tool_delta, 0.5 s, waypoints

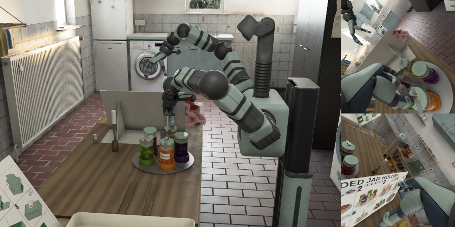R -73 378 1775, 0 100 0, -94 0 -34, 81, tips 13 -10 103, 18 89 104, 3 90 105, -11 90 102. L 3 496 1404, -1 100 0, 15 0 -99, 41, tips 12 -3 105, 13 -74 105, 5 -38 53, -8 -36 47. Base. Camera 720, 0 31 95, 100 0 0

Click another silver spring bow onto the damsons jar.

R499500500t500500500i500500500 L552448529500500527485t502467495i503533494m500500500r500501501 B500500500
